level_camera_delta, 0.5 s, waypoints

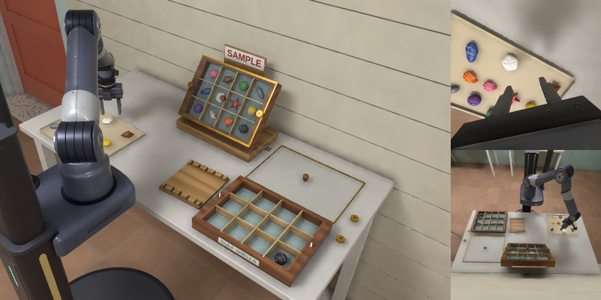R -441 953 1487, 0 100 0, 99 0 12, 57. Base. Camera 1840, 2 61 79, 100 -3 0

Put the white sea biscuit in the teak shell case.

R465518539500500501500 B500500500
